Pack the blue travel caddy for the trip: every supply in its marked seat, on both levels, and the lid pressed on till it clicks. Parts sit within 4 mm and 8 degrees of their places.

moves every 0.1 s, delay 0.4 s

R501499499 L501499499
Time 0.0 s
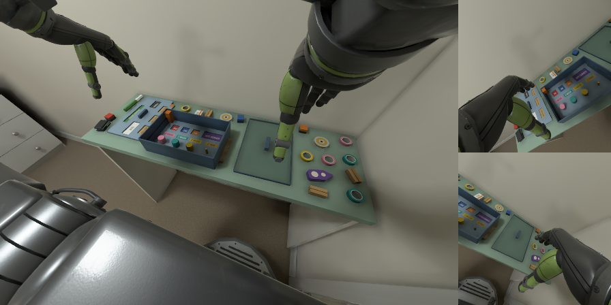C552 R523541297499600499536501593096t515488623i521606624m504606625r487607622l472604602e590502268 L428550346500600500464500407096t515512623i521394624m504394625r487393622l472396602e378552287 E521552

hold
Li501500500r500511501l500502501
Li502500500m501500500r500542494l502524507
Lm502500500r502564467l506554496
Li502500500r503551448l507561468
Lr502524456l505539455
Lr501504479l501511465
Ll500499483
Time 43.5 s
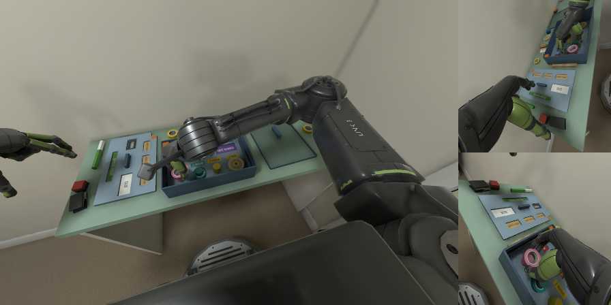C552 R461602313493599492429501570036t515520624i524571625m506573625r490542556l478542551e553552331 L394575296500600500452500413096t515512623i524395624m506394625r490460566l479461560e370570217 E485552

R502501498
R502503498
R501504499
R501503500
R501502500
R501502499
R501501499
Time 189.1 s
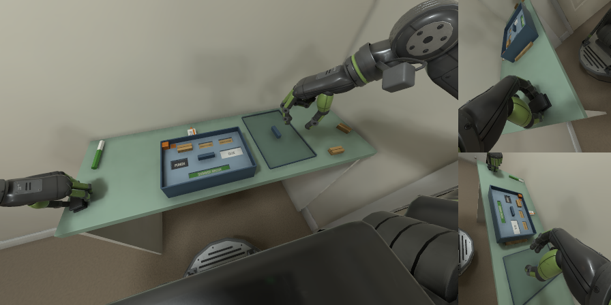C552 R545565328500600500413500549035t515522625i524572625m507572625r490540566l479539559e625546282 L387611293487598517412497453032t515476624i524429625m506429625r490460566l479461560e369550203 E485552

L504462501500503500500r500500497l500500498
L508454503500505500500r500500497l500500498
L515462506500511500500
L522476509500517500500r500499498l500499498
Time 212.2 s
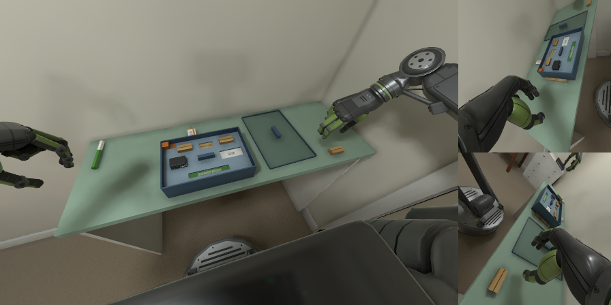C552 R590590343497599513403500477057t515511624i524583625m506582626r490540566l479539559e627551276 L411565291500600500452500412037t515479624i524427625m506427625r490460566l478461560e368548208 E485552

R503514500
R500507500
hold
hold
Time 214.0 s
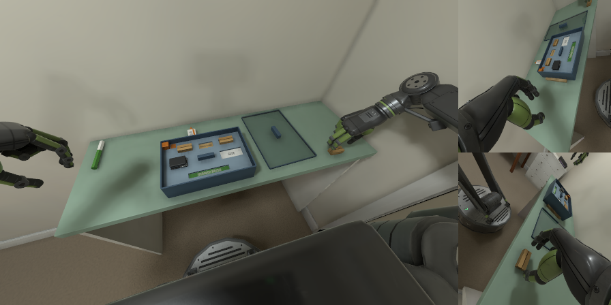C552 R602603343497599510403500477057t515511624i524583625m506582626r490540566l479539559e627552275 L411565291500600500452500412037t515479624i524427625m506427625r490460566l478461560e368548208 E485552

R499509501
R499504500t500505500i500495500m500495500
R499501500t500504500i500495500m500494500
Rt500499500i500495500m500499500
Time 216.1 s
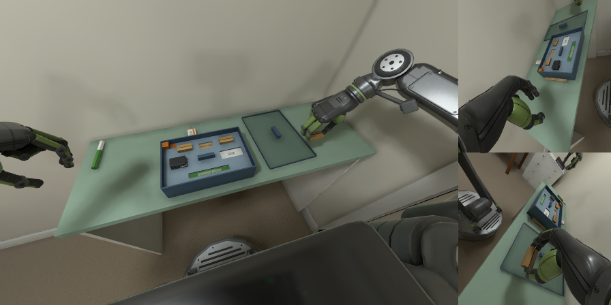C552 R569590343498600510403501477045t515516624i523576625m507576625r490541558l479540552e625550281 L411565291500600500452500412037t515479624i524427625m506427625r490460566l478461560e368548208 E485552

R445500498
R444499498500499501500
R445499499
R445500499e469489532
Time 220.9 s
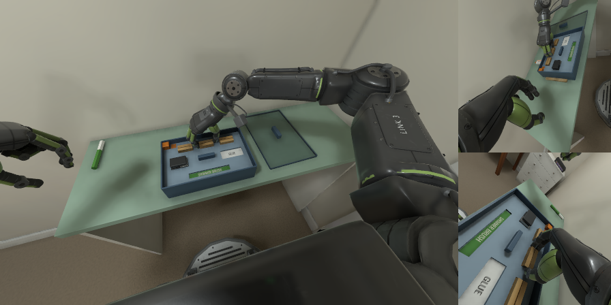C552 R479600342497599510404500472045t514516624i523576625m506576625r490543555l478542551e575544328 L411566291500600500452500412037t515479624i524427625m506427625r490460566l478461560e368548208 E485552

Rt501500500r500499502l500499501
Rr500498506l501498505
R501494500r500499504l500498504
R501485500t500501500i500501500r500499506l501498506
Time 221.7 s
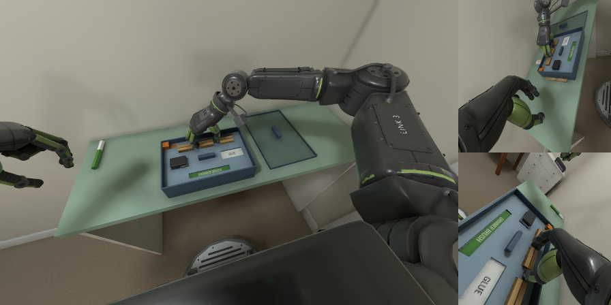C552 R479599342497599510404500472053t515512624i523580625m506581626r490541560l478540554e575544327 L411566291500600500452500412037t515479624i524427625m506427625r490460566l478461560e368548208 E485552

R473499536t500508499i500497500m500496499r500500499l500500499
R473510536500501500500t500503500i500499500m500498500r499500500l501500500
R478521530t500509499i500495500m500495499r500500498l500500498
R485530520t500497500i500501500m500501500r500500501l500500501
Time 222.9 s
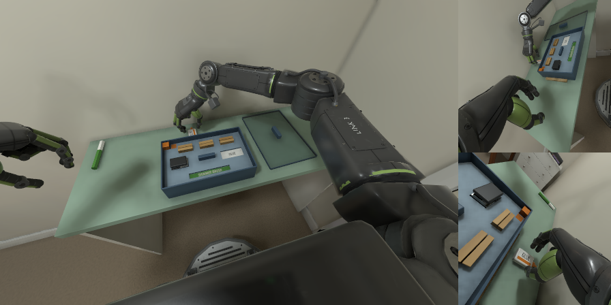C552 R462604364497600510404500474041t515519624i524575625m506574625r490540566l479539560e550550331 L412566290500600500452500413037t515479624i524427625m506427625r490460566l478461560e369548207 E485552

hold
hold
R501507499
R501515499500499500500t500505500i500495500m500496500
R501514499
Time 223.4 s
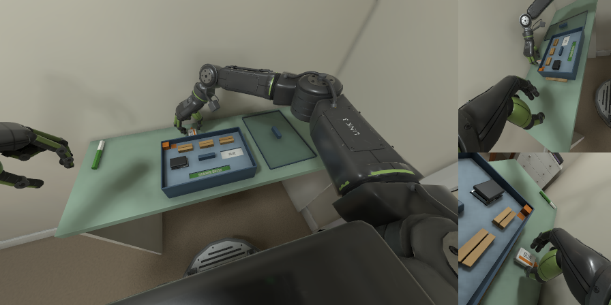C552 R462605365498599510404500474041t515519624i524575625m506574625r490540566l479539560e550551331 L412566290500600500452500412037t515479624i524427625m506427625r490460566l478461560e369548208 E485552

R501506499m500496500
Rt500503500i500495500m500496500
Rt500499500m500496500
Rt500500501i501500500m501500500
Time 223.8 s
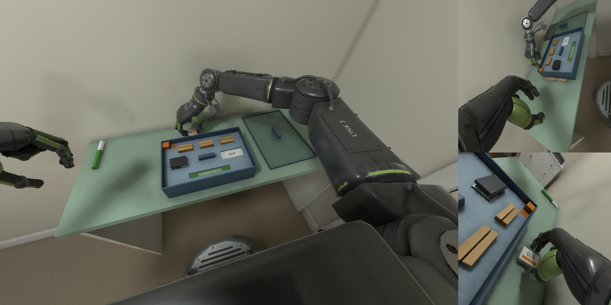C552 R462609365498599510404500473039t515519624i523574625m506574625r490540566l479539560e549553331 L412566290500600500452500412037t515479624i524427625m506427625r490460566l478461560e369548208 E485552

Rt501509498i500498499m500498499r500500499l500500499
R501498500t502518496i499495498m500495498r500500497l501500497
R501489500t502522494i498490497m499491497
R501478499t501519495r500500497l501501497
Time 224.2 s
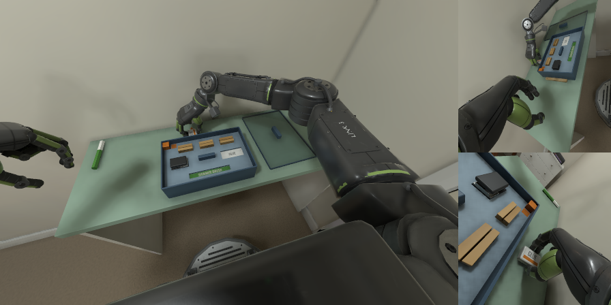C552 R462611364497599510404500473032t515521624i524568626m506569625r490540566l479539560e549554331 L412566290500600500452500413037t515479624i524427625m506427625r490460566l478461560e369548208 E485552

R502464498500501500500t501519495i499488498m499489497r500500497l501500497
R504456496500504500500r500500497e507473499
R509461492501510500500m500490497r500500497l500500498
R514476488501516500500i499489497r500500497l500500498
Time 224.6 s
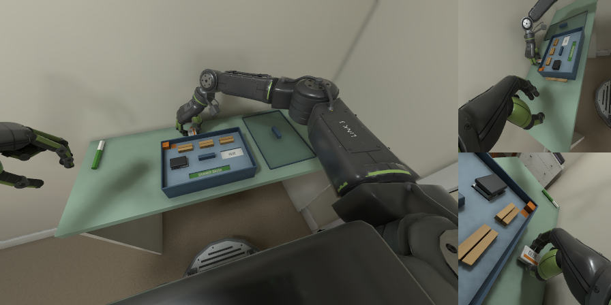C552 R462608364498599510404500473029t515525624i523569625m506569625r490540564l479539557e549553331 L412566290500600500452500412037t515479624i524427625m506427625r490460566l478461560e369548207 E485552

R517486486500519500500
R517492486500519501500r500501498l500501498
R516496486500519501500e522476492
R516498485499519500500
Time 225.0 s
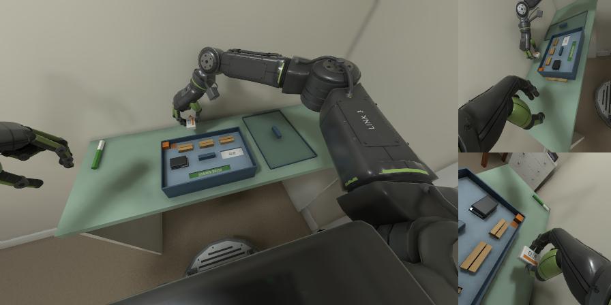C552 R465592362499599511402501483029t515524624i524568626m506568625r490540560l479539554e554543331 L412566290500600500452500412037t515479624i524427625m506427625r490460566l478461560e369548208 E485552

R516498485499518500500t502520494r499501499l500501499
R516499485500518500500
R516499486500519500500
R516499486500519500500r500501499l500501499
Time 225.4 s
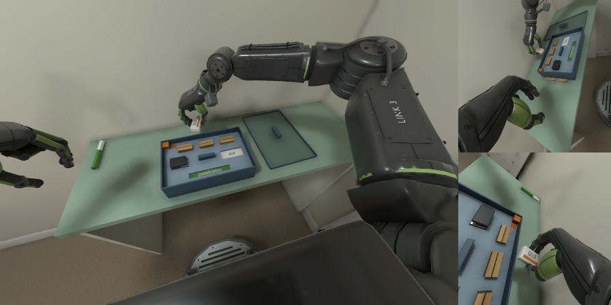C552 R471590356501599511401500511029t515524624i524568625m506568625r490540558l479540552e565534328 L411566290500600500452500413037t515479624i524427625m506427625r490460566l478461560e368548208 E485552

R516499486500519500500e506482491
R516498485500519500500
R516498485500519500500
R516499486500519500500
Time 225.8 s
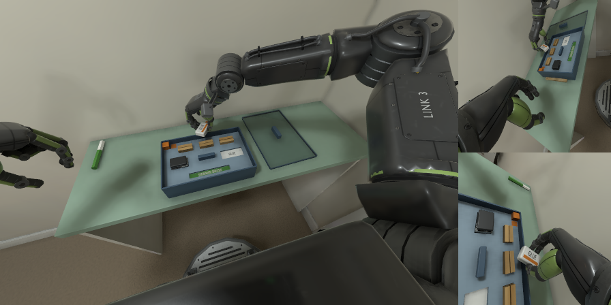C552 R478590350504599510407500537029t515524624i524568625m506568625r490541557l478541551e570525324 L411566291500600500452500412037t515479624i524427625m506427625r490460566l478461560e368548208 E485552

R516499486500519500500
R516499486500519500500e499491496
R516498487500519500500e498490496
R516499487500519500500e497491496
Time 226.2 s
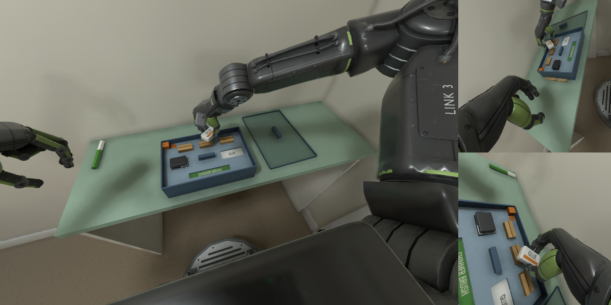C552 R484590344507599509421500561029t515524624i524568625m506568625r490542556l478542551e573519321 L411566291500600500452500412037t515479624i524427625m506427625r490460566l478461560e368548208 E485552

R516501486500519500500
R515503486500518500500
R514505487500517500500
R513508489500515500500
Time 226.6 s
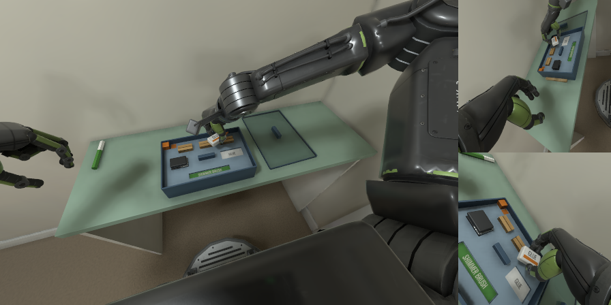C552 R491590339509599506441500581029t515524624i524568625m506568625r490542556l478542551e574516319 L411566291500600500452500413037t515479624i524427625m506427625r490460566l478461560e368548208 E485552

R510513492499511500500
R507515494499507500500
R505511497500504499500
R503505499e495499501
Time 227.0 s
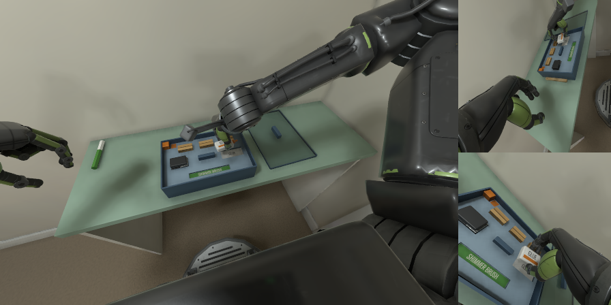C552 R497591333510599504464499593029t515524624i524568625m506568625r490542556l478542551e572513319 L411566291500600500452500412037t515479624i524427625m506427625r490460566l478461560e368548208 E485552

R501501499500501500500
hold
hold
hold
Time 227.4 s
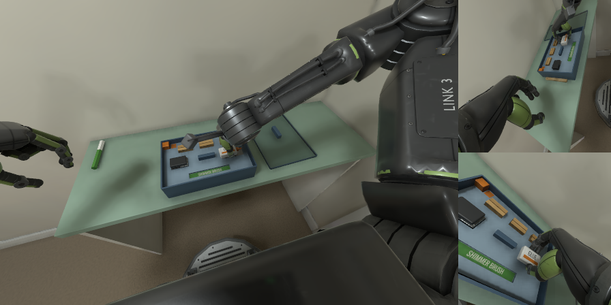C552 R499597331510599503473500596029t515524624i524568625m506568625r490542556l478542551e569515321 L411566291500600500452500412037t515479624i524427625m506427625r490460566l478461560e368548208 E485552

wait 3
R502500501499500499500
R504500502497500498500
R504500503497501498500
R504499503497501498500
R504500503497501497500
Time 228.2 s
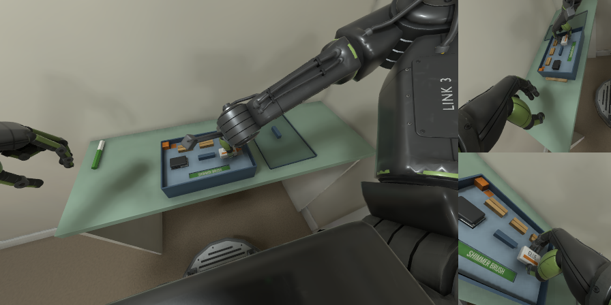C552 R499597331511599503474500597029t515524624i524568625m506568625r490542556l478542551e568515321 L411566291500600500452500413037t515479624i524427625m506427625r490460566l478461560e368548208 E485552

R504500503497501497500
R503503502
R502505501499500499500
R500504501
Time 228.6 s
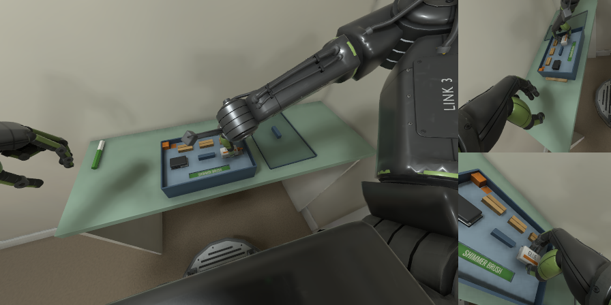C552 R500597332513599499475504597029t515524624i524568625m506568625r490542556l478542551e569515321 L411566291500600500452500412037t515479624i524427625m506427625r490460566l478461560e368548208 E485552

R497501503
R495500503
R496500502502500502500
R500500500505500505500
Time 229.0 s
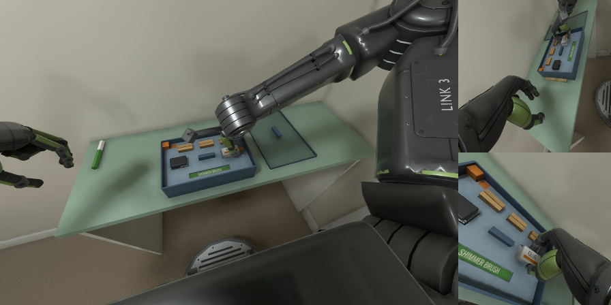C552 R501599333517598495476509597029t515524624i524568625m506568625r490542556l478542551e568516321 L411566291500600500452500412037t515479624i524427625m506427625r490460566l478461560e368548208 E485552

R503501498507500507500
R505501497506500505500
R505501497
Re501497499
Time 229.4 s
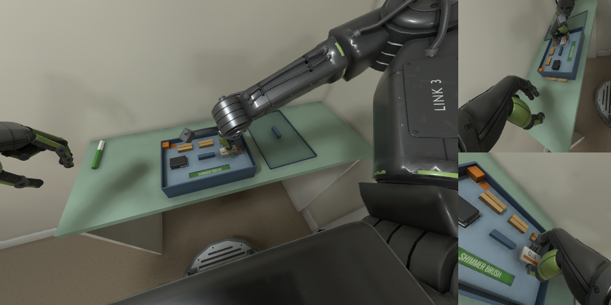C552 R500600334516599496476508597029t514524624i524567625m506568625r490542556l478542551e566516322 L411566291500600500452500412037t515479624i524427625m506427625r490460566l478461560e368548208 E485552

hold
hold
hold
hold
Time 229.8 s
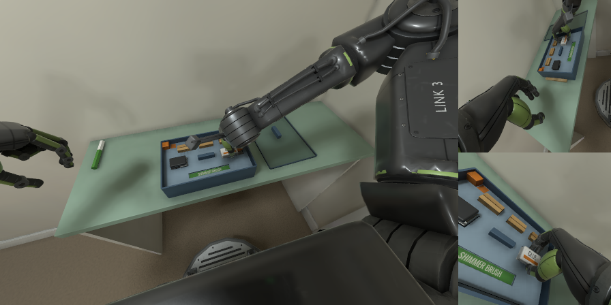C552 R501600333510599503476499597029t515524624i524567625m506568625r490542556l478542551e569518322 L411566291500600500452500413037t515479624i524427625m506427625r490460566l478461560e368548208 E485552

hold
R502500499t502516496i499493498m500493497r500501500
Rt501505499i500498499m500498499
Rt500499500i500501500m500501500r500499500
Rt500497500i500503500m500503500r500499500
Rt500496500i500504500m500504500
hold
Rt500499500
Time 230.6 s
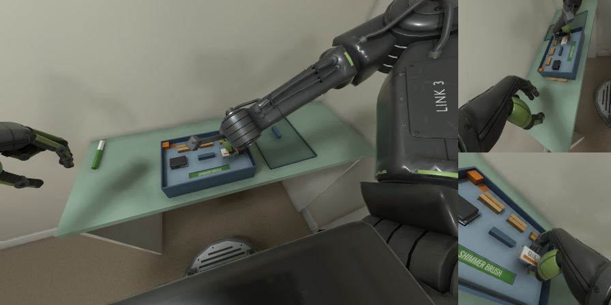C552 R501600333510599503476499597029t515524624i524568625m506568625r490542556l478542551e569517322 L411566291500600500452500412037t515479624i524427625m506427625r490460566l478461560e368548208 E485552

hold
R501498500
R501489500
R500479501500499500500i500501500m500501500r500499502l500499502
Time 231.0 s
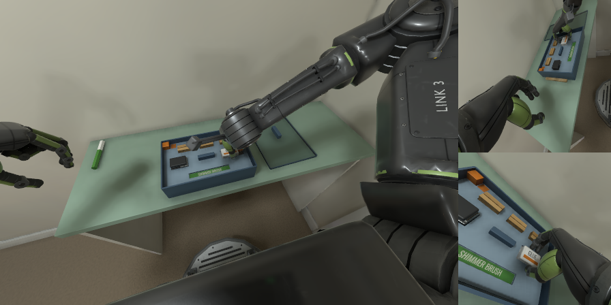C552 R501601333510599503476499597036t515521624i524571625m507572625r490542556l478542551e569517322 L411566291500600500452500412037t515479624i524427625m506427625r490460566l478461560e368548208 E485552

R497473503500495500500r500499503l500499503
R493474505499491501500t500504500i499495500m500495500r500499510l501497509
R490481509499486501500i499495500m500495500
R487490512499483501500i500495500m500495500r500500506e508502498
R486496513499482501500t500503500i500497500m500496500e505504500
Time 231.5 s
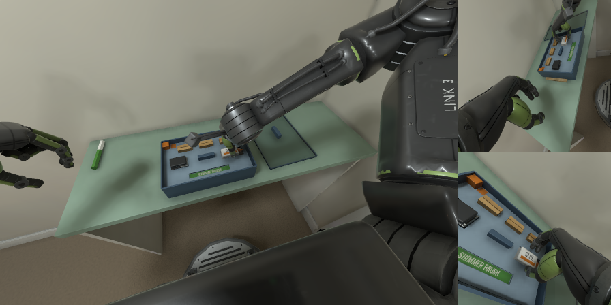C552 R501596333510599503475499597038t515520624i524573625m507573625r490541557l478542551e570515320 L411566291500600500452500412037t515479624i524427625m506427625r490460566l478461560e368548208 E485552

R486498512499482501500e505506502
R486499512499481501500t500503500e504508503
R486500511499481501500i500498500m500498500l500500499e502508504
R486500511499482501500t501508498i499495499m500495498r500500498l500501498
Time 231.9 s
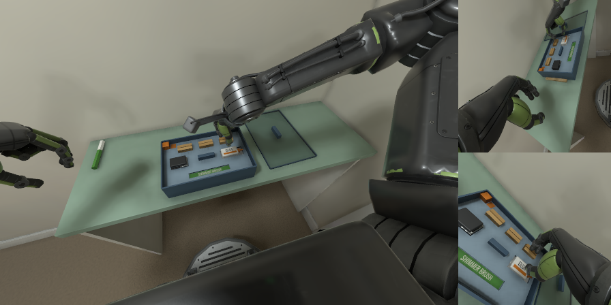C552 R497589336509600504460500592031t515523624i523569625m507569625r490540566l479539559e575513318 L411566291500600500452500412037t515479624i524427625m506427625r490460566l478461560e368548208 E485552

R486499512499482501500t500502500i500499500m500499500r500500499l500500499
R486500512499482501500t500499500i500502500m500502500r500500501l500500501
R486499512499481501500t499497501r500500501
R486499512498481501500
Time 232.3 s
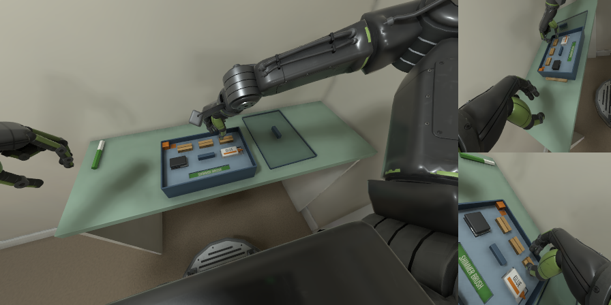C552 R489588342507600504434501575025t515526624i524566625m506566625r490540566l479539560e576516319 L411566291500600500452500412037t515479624i524427625m506427625r490460566l478461560e368548208 E485552

R486499512499481501500
R486500512499482500500
R486499512499482500500
R486499512499481500500
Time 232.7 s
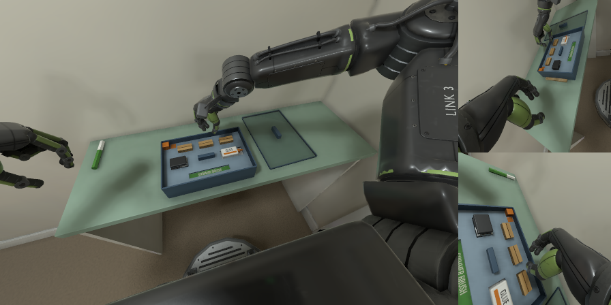C552 R483588347505600504416502555023t515528624i523566625m507566625r490540566l478539560e574520322 L411566291500600500452500412037t515479624i524427625m506427625r490460566l478461560e368548208 E485552

R486499512499481500500
R486499512499482500500
R486499512499482500500
R486499512499482500500e471514506
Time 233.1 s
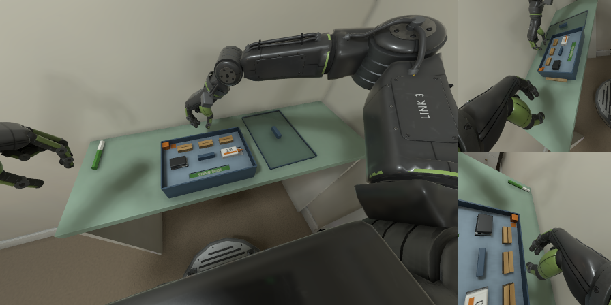C552 R476588353503600502405502530024t515527624i523567625m507566625r490540566l478539560e569527326 L411566291500600500452500412037t515479624i524427625m506427625r490460566l478461560e368548208 E485552

R487500511499482500500e470512504
R489499509500485500500
R492499506500489500500
hold
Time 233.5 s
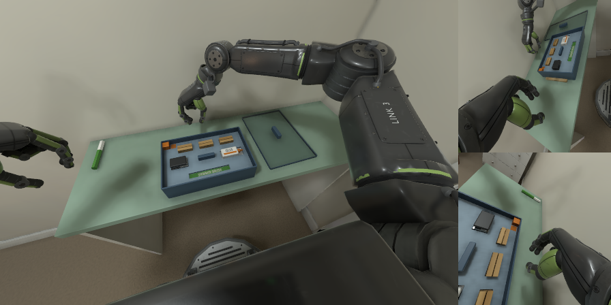C552 R469588358503600501400503503024t515527624i523567625m507566625r490540566l478539560e560536329 L411566291500600500452500412037t515479624i524427625m506427625r490460566l478461560e368548208 E485552

R500499500500498500500
hold
hold
hold
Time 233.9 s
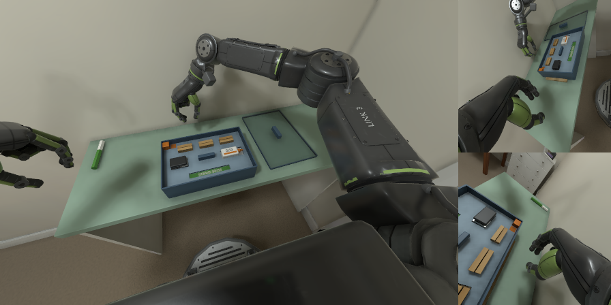C552 R464588362503600501402503481024t515527624i523567625m507566625r490540566l478539560e549540330 L412566290500600500452500412037t515479624i524427625m506427625r490460566l478461560e369548208 E485552

B500505500
B500513501
B499523502
B498532503
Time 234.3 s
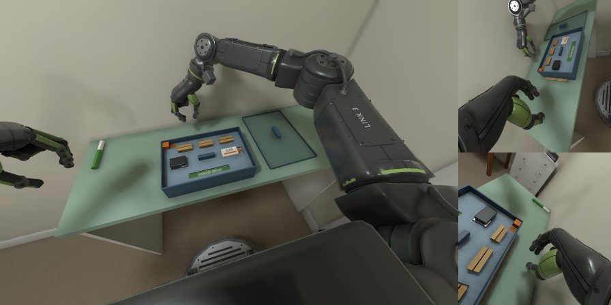C552 R464588362503600501402503479024t515527624i523567625m507566625r490540566l478539560e548541330 L412566290500600500452500413037t515479624i524427625m506427625r490460566l478461560e369548208 E485552

B498541504
B498547504
B498552505
B498557505
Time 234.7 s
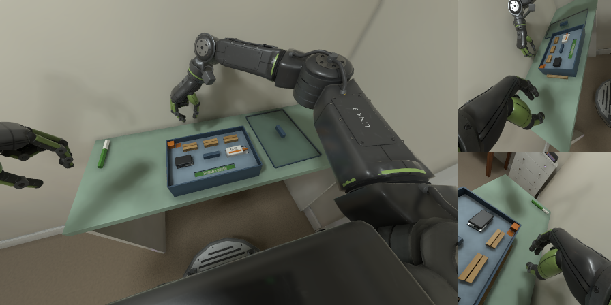C552 R463588362503600500402503479024t515527624i523567625m507566625r490540566l478539560e549541330 L411565290500600500452500412037t515479624i524427625m506427625r490460566l478461560e369548208 E484552

B498561505
B498561505
B497561506
B497559505
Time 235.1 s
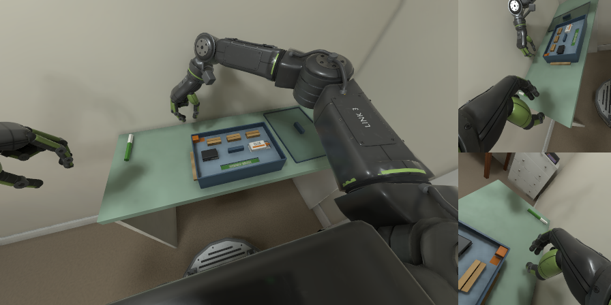C552 R464588362503600501402503479024t515527624i523567625m507566625r490540566l478539560e548541330 L411566290500600500452500412037t515479624i524427625m506427625r490460566l478461560e368548207 E485552

B498556505
B498552505
B498545504
B498538503
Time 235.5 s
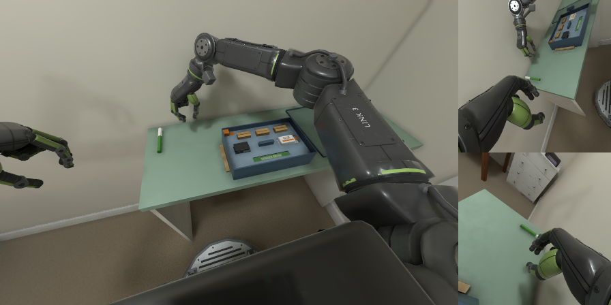C552 R464588362503600501402503479024t515527624i523567625m507566625r490540566l478539560e552541331 L412566290500600500452500412037t515479624i524427625m506427625r490460566l478461560e372548209 E485552

B499529502
B499521502
B500511501
hold
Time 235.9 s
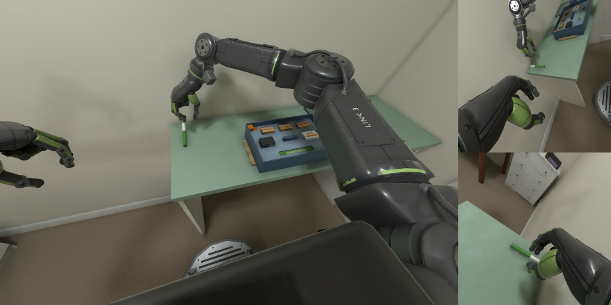C552 R464588362503600501402503479024t515527624i523567625m507566625r490540566l478539560e549541331 L412566291500600500452500412037t515479624i524427625m506427625r490460566l478461560e369548208 E485552

hold
R502499500
hold
hold
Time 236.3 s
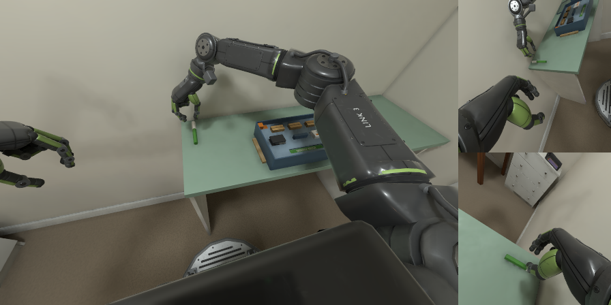C552 R465588363503600501402503479024t515527624i523567625m507566625r490540566l478539560e550541331 L412566291500600500452501413037t515479624i524427625m506427625r490460566l478461560e370548209 E485552

hold
hold
hold
R499505506
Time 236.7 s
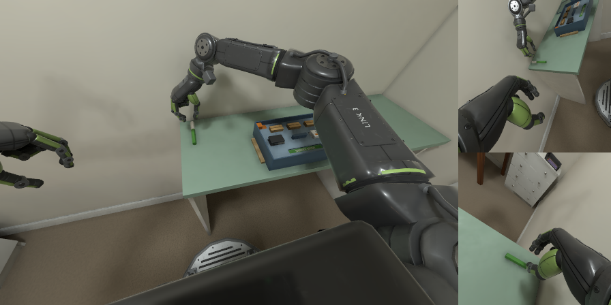C552 R464588362503600501402503479024t515527624i523567625m507566625r490540566l478539560e548541330 L412566290500600500452500413037t515479624i524427625m506427625r490460566l478461560e368548208 E484552

R495512511500499500500
R495523511
R497529508500499501500
R500526504
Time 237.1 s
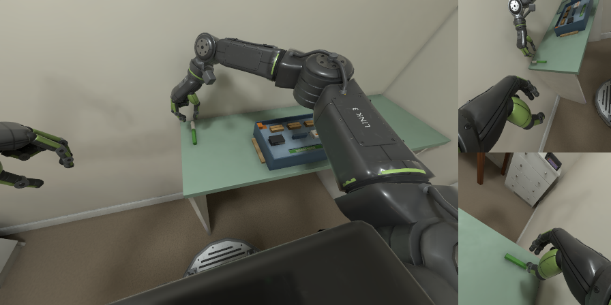C552 R464588362503600501402503479024t515527624i523567625m507566625r490540566l478539560e548541330 L412566290500600500452500412037t515479624i524427625m506427625r490460566l478461560e369548208 E485552

R501517500
R501509499
R501505499
hold
